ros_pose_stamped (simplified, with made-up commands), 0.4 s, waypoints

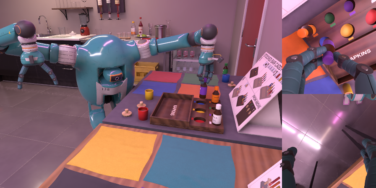R 328 -380 193, 0 0 -100, 0 100 0, 126, tips 0 -75 146, 12 74 147, -12 74 147. L 524 380 153, 0 0 -100, 32 -95 0, 10, tips 0 15 145, 12 -13 146, -12 -12 146. Base. Camera 1298 -259 485, -86 33 -38, 37 93 -2
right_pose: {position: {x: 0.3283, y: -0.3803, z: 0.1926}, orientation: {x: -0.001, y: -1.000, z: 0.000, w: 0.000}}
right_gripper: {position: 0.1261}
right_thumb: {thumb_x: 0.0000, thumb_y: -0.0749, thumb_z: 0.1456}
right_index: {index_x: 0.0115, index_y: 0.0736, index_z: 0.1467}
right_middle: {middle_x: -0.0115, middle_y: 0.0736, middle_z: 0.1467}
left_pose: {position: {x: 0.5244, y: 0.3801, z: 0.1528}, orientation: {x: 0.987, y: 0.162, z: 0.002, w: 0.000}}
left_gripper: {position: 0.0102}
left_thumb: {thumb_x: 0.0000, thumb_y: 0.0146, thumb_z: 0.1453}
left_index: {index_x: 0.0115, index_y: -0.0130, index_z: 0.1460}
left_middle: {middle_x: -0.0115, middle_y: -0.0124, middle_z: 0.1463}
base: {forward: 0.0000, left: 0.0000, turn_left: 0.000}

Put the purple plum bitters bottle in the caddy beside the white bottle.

right_pose: {position: {x: 0.3284, y: -0.3803, z: 0.1924}, orientation: {x: -0.001, y: -1.000, z: 0.000, w: 0.000}}
left_pose: {position: {x: 0.6160, y: 0.3546, z: 0.1471}, orientation: {x: 0.996, y: 0.088, z: 0.004, w: 0.002}}
left_gripper: {position: 0.0000}
left_thumb: {thumb_x: 0.0000, thumb_y: -0.0002, thumb_z: 0.1383}
left_index: {index_x: 0.0115, index_y: 0.0009, index_z: 0.1401}
left_middle: {middle_x: -0.0115, middle_y: -0.0015, middle_z: 0.1422}
